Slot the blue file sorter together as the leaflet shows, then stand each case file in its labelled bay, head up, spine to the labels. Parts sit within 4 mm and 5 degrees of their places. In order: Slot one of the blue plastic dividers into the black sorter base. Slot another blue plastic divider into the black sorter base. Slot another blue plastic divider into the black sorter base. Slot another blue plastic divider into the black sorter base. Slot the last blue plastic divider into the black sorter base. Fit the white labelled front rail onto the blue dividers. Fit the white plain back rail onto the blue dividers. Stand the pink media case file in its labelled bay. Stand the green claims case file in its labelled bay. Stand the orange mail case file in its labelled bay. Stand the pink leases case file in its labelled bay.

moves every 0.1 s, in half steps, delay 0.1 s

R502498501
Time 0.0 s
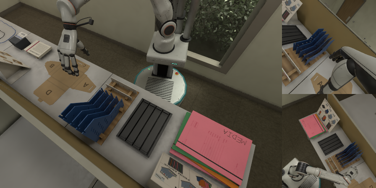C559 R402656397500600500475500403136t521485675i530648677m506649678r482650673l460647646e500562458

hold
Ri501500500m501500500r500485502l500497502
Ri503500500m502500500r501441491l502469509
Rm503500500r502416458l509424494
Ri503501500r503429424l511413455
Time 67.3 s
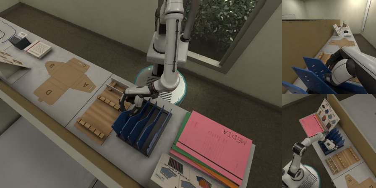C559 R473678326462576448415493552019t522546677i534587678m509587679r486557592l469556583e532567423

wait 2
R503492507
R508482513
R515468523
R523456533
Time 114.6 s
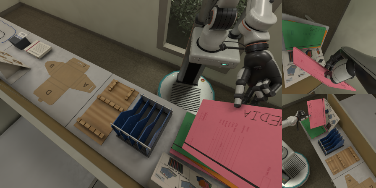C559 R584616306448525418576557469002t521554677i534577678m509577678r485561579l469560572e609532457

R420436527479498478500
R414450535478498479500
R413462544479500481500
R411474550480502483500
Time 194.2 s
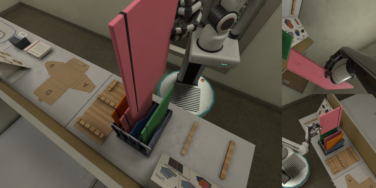C559 R522570347450493413587496451002t521553676i534576677m509578678r486560580l469559572e617531443

R500520500497500498500
R500540500
R500558500497500498500
R500578500
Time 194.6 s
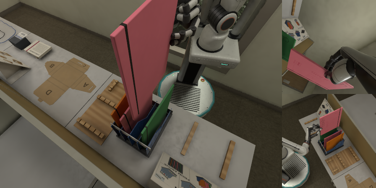C559 R522577347450493414587494451002t521553676i534576677m509578678r486560580l469559572e615530442

R501592498
R501598498
R500598497
R500598500
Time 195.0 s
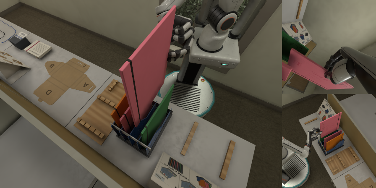C559 R522597347450492414587493451002t521553676i534576677m509578678r486560580l469559572e602530439

R500598500
R500600497
R497598493
R495598489
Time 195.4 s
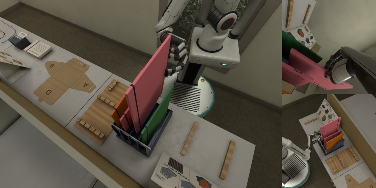C559 R522619346450492414587493451002t521553676i534576677m509578678r486560580l469559572e582534434

R493594485
R493580485
R494566488t506533486r499501499
R497544493
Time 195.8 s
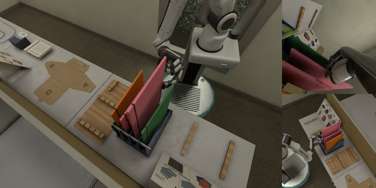C559 R520638343450492414587493451002t521553676i534576677m509578678r486560580l469559572e562543427

R498526496
R501510498
hold
hold
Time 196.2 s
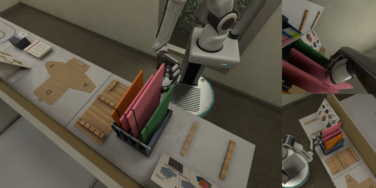C559 R519644342450492414587493451002t521553676i534576678m509578678r485561580l469559572e555548425

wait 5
R502498501
hold
hold
R500508500500500503500
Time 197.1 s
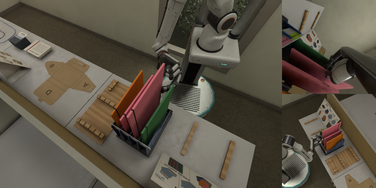C559 R519643342450493414587493451002t521553676i534576678m509578678r485561580l469559572e556548425

R497520500
R497542500
R500560500m499484491
R502568501
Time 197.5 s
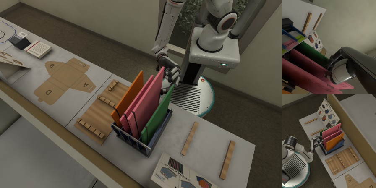C559 R519650342450493414587494451002t521553676i534576678m509578678r485561580l469559572e552551424

R503566502
R502550504
R503530502
R502510501
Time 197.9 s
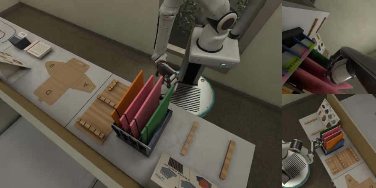C559 R519663343450492414587494451002t521553676i534576678m511578678r485561580l469559572e541562421

hold
R502498501
hold
hold
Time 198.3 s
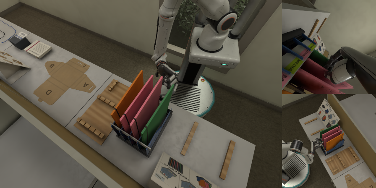C559 R519664343450493414587494451002t521553676i534576678m510578678r485561580l469559572e540564421

R503504500500498500500
R504512501499498502500
R503518502
R502518501
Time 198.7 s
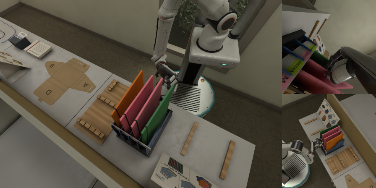C559 R520666343451493413587494451002t521553676i534576678m511578678r485561580l469559572e539565421

R500514500
R502512501
hold
hold
